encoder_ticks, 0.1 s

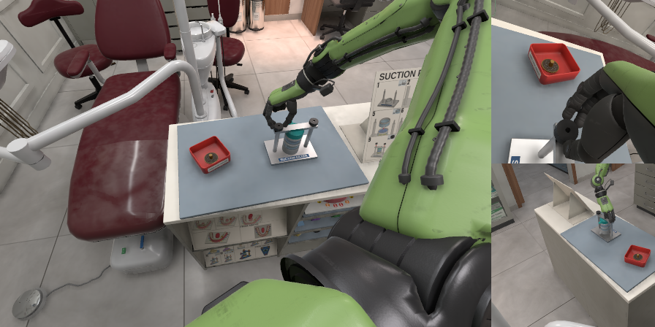R joints -46 125 89 37 93, 482 -381 155, -11 6 -99, 69 72 -4, 21, tips 9 28 124, 24 65 125, 6 63 124, -10 43 56. Torso joints 680. Base. Camera 113 -39 626, 50 -30 -81, -52 -86 0
1528,3471,3056,2472,3104,21,9,28,124,24,65,125,6,63,124,-10,43,56,680,0,0,2048

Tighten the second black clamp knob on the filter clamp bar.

1529,3471,3059,2472,3103,28,10,24,124,23,69,125,6,67,124,-10,42,56,680,0,0,2048
